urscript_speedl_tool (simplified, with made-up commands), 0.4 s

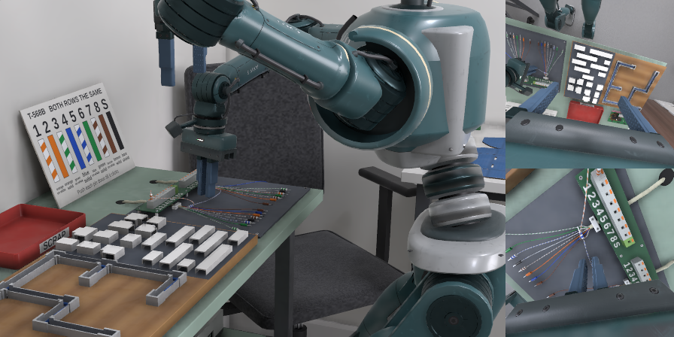R -91 544 1619, -5 100 -5, -77 -1 63, 11. L -108 250 1339, 0 100 0, -35 0 -94, 110. Base. Camera 1376, 0 29 96, 100 -1 0

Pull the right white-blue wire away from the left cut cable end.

right: speedl(in_tool([0.037, -0.002, 0.021, 0.00, 0.03, -0.04]), a=5)
right: rq_move(230)
left: speedl(in_tool([0.000, 0.000, 0.000, 0.00, 0.00, 0.00]), a=5)
left: rq_move(0)
set_base([0.000, 0.000, 0.000])
